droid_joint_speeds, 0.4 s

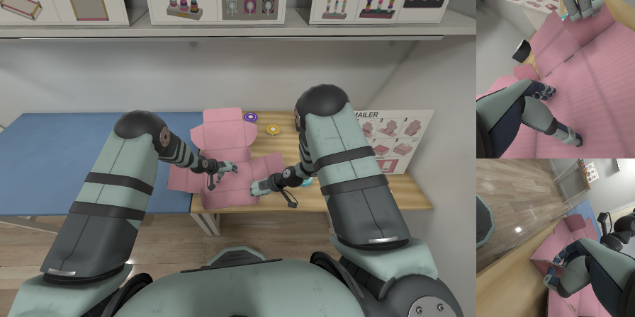R joints 115 -7 -17 122 -57 11 -101, 370 -114 39, 17 0 -98, 2 100 0, 0, tips 15 28 90, 17 40 88, 6 36 58, -8 35 54. L joints 109 -12 1 92 -32 9 -50, 486 7 12, 2 -3 -100, -44 90 -3, 81, tips 13 11 103, 17 -89 104, 3 -90 105, -10 -90 102. Torso joints 772. Base. Head -6 55. Camera 122 -8 675, 57 -6 -82, -10 -99 0

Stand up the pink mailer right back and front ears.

[-0.01, 0.00, 0.00, -0.04, 0.01, -0.02, 0.03, 1.00, 0.000, 0.004, -0.002, 0.001, -0.004, -0.003, 0.000, 0.001, -0.006, 0.000, 0.003, -0.005, -0.02, 0.00, 0.00, -0.03, 0.00, -0.01, 0.00, 0.10, 0.000, 0.000, 0.000, 0.000, 0.000, 0.000, 0.001, 0.003, 0.002, 0.000, 0.000, 0.000, 0.000, 0.000, 0.000, 0.000, 0.00, 0.00]
